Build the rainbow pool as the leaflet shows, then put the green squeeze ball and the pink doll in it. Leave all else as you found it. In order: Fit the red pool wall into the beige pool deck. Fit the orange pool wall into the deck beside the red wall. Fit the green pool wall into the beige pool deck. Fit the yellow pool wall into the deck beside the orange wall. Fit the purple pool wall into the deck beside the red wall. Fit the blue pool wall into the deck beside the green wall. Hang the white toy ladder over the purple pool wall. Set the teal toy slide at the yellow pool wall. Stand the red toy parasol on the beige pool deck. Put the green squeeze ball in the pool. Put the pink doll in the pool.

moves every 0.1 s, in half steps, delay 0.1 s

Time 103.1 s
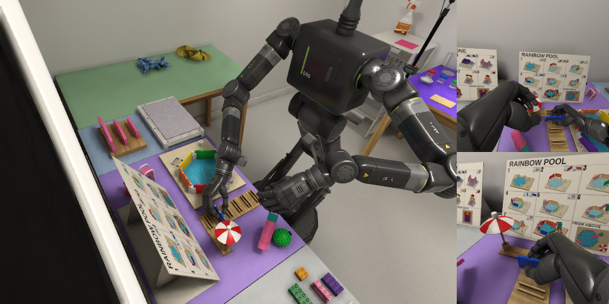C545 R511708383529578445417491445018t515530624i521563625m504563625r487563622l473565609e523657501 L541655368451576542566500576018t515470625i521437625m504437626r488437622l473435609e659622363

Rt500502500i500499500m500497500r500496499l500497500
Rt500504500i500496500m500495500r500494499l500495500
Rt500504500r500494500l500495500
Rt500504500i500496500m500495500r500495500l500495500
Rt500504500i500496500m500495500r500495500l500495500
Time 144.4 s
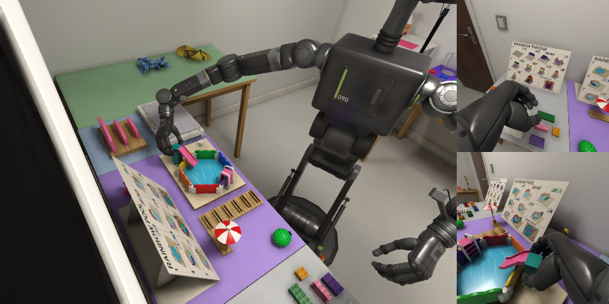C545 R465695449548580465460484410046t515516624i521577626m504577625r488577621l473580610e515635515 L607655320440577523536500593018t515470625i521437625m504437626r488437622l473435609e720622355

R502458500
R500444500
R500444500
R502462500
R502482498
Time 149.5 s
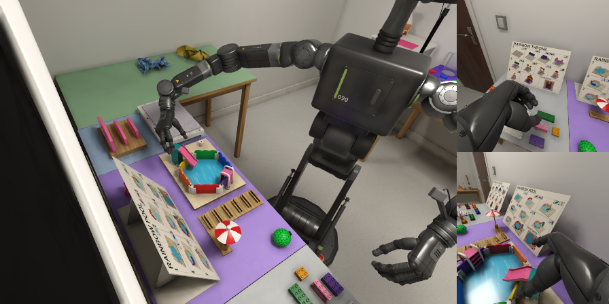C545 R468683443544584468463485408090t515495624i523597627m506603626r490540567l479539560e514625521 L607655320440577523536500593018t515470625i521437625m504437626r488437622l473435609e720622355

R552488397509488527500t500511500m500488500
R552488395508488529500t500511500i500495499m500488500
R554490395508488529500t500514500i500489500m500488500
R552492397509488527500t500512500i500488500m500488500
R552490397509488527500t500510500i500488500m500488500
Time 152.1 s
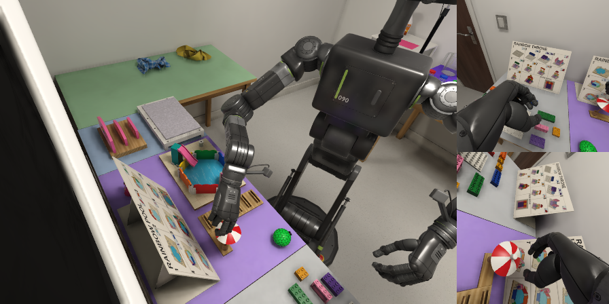C545 R510678355469595499506501400032t515523624i524570625m506570626r490540566l478539559e522646456 L607655320440576523536500593018t515470625i521437625m504437626r488437622l473435609e721622356

hold
hold
R512506503498498498500
R523516505
R529522507e521528504
R527524505e528532501
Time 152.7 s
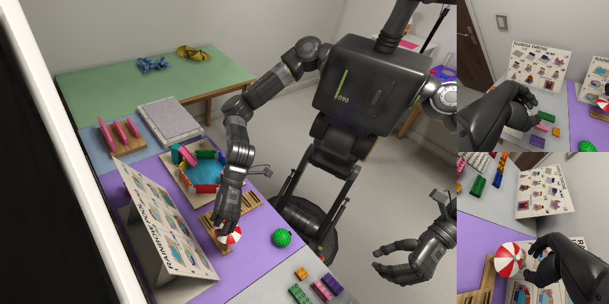C545 R513680355469595498507500400032t515523624i524570625m506570626r490540566l478539559e524650457 L607655320440576523536500593018t515470625i521437625m504437626r488437622l473435609e721622356

R523520503e524526499
R517514504e516518500
R510508503
hold
hold
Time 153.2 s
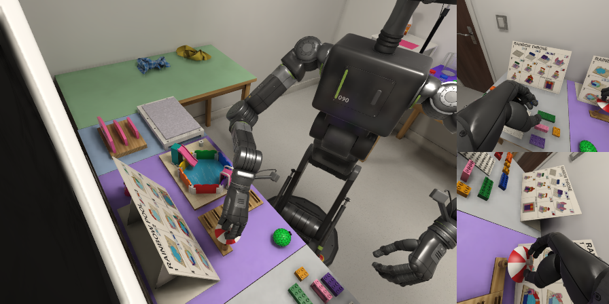C545 R517684355469595498507500400032t515523624i524570625m506570626r490540566l479539559e528654457 L607655320440576523536500593018t515470625i521437625m504437626r488437622l473435609e721622355

Rt500502500i500497500m500496499
Rt500504500i500495500m500494499
Ri500495500m500494500
Rt500504500i500495500m500495500
Rt500503500i500495500m500496500
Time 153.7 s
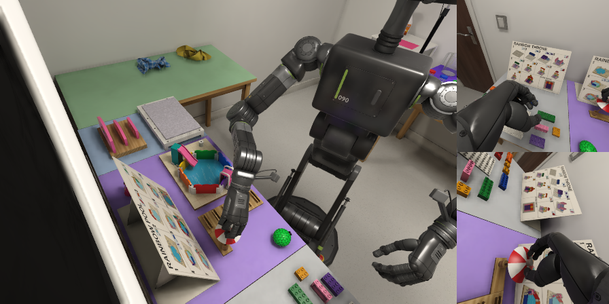C545 R517685355469595498507500400022t515527624i524565625m506564625r490540566l479539559e528654457 L607655320440576523536500593018t515470625i521437625m504437626r488437622l473435609e721622355

Rt500503500i500495500m500495500
Rt500504500i500494500m500495500
Ri500494500m500495500
Rt500504500i500494500m500495500
Rt500499500i500494500m500495500
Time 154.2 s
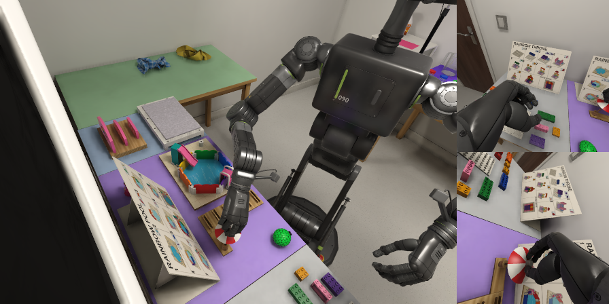C545 R517684355469595498507500400010t515531624i524557626m506557625r490540566l479539559e528654457 L607655320440576523536500593018t515470625i521437625m504437626r488437622l473435609e721622355

Ri500493499m500495500
Rt500502500i500498499m500499500
Rt500509498i499499499m500499499r500501498l500500499
Rr500500497l500500497
Rt501508498i499497499m500498499
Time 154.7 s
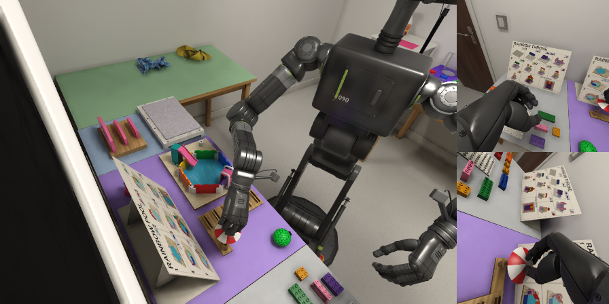C545 R517684355470595498507500400007t515532624i524554626m506554625r490540564l478539558e528654457 L607655320440576523536500593018t515470625i521437625m504437626r488437622l473435609e720622355

Rt501506499r500500497
Rl501501498
R499494504r500501498
R499488504
R498470502
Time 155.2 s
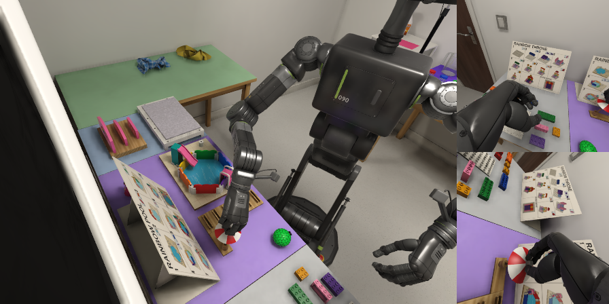C545 R517684355470595498507500400007t515533625i524554626m506554625r490541561l479540555e527654457 L607655320440576523536500593018t515470625i521437625m504437626r488437622l473435609e720622355

R500458502
R500454502m500497498r500501499l500500499
R500460504
R500476502
R498490502
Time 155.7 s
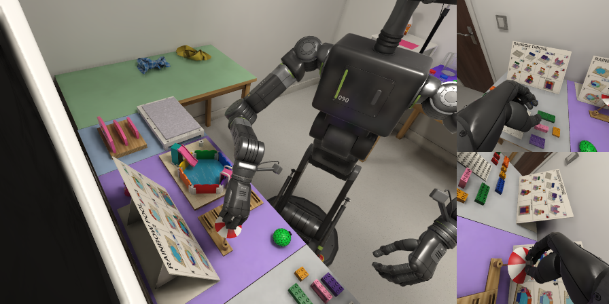C545 R517675356469595498507500400006t515533625i524554626m507554625r490542560l478540554e526651455 L607655320440576523536500593018t515470625i521437625m504437626r488437622l473435609e721622355

hold
hold
hold
R498478514
R493458529
R487452558
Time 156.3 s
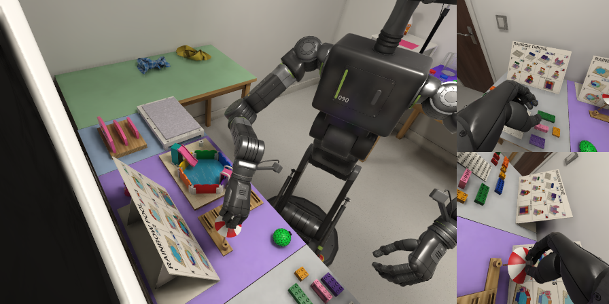C545 R517672357469595498507500400006t515533625i524554626m507554625r490542560l478540554e524650456 L607655319440576523536500593018t515470625i521437625m504437626r488437622l473435609e721622355

R480460583e477502561
R476470600500500498500e479506577
R474478604e492516580
R475484608e498518585
R475488608e508522584
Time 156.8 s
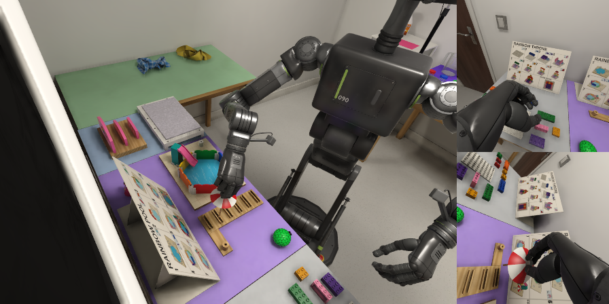C545 R511664379470595497507499400006t515533625i524554626m507554625r490542560l478540554e520652476 L607655320440576523536500593018t515470625i521437625m504437626r488437622l473435609e721622356

R473492608502500498500e505512590
R473494608e511510589
R473494610t502506498m499498499e517508591
R475498608e518500597
R473500608e517486605
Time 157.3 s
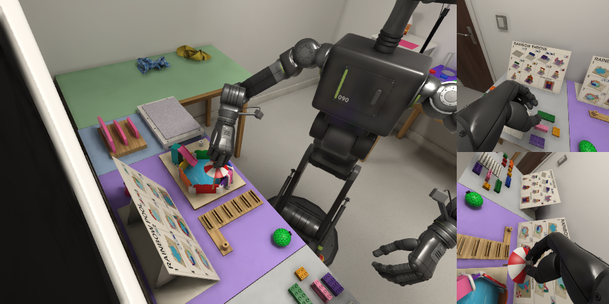C545 R505662407471596497507499400006t515533624i524554626m506554625r490542560l478540554e524655500 L607655320440576523536500593018t515470625i521437625m504437626r488437622l473435609e721622355

R473500608502500498500e523480604
R475500606e532484595
R474500604
R474502604
R475502606
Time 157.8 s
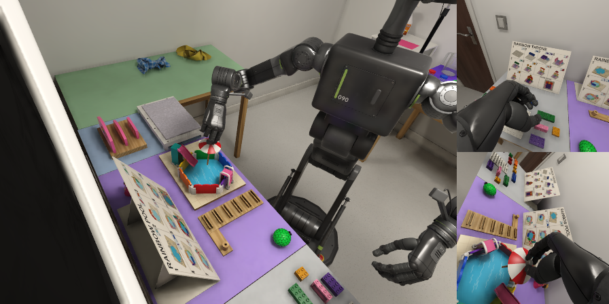C545 R498662435471596497508499400006t516533624i524555626m506554625r490542560l478540554e533652525 L607655320440576523536500593018t515470625i521437625m504437626r488437622l473435609e721622355

R473506608502502498500
R473506606
R472510604502500498500e552500544
R474514602e549496538
R476518600
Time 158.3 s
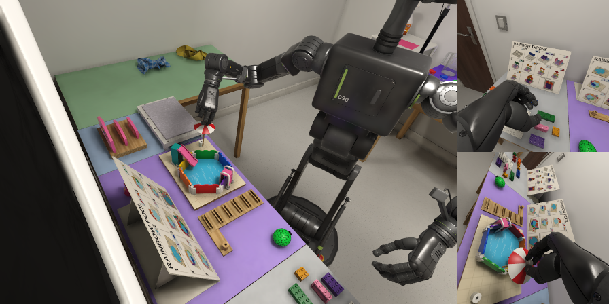C545 R491663463472596497508499400006t516533624i524555626m506554625r490542560l478540554e548653537 L607655320440576523536500593018t515470625i521437625m504437626r488437622l473435609e721622356

R477522590
R483528560t500505499
R492530531
R497526510
R498516500
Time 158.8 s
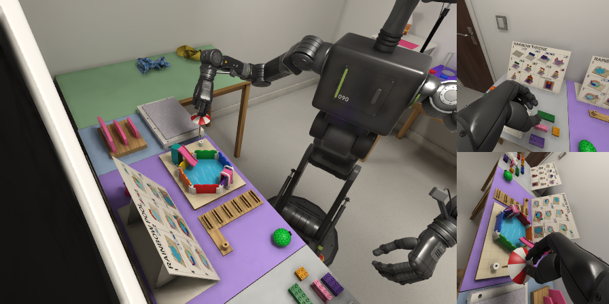C545 R487670480473596497507499400006t515533624i524554626m506554625r490542560l478540554e555654539 L607655320440576523536500593018t515470625i521437625m504437626r488437622l473435609e720622356

R500508498
hold
hold
hold
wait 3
R499498494
